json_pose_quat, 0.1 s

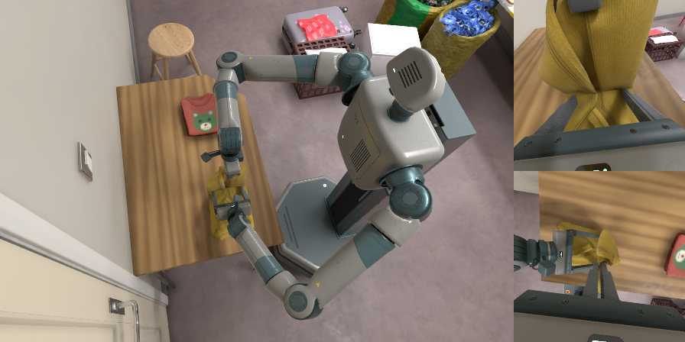R 531 -87 188, 0 0 -100, -1 -100 0, 6. L 538 -81 21, 0 -78 -62, -100 0 0, 109. Base. Camera 653 443 1387, -17 -39 -90, -97 24 8
{"right": {"position": [0.531, -0.087, 0.188], "rotation": [0.002, -1.000, 0.004, -0.002], "gripper": 0.006}, "left": {"position": [0.538, -0.081, 0.021], "rotation": [0.308, 0.635, -0.638, 0.308], "gripper": 0.109}, "base": [0.000, 0.000, 0.000]}

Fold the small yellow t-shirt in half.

{"left": {"position": [0.538, -0.080, 0.020], "rotation": [0.307, 0.636, -0.638, 0.307]}}
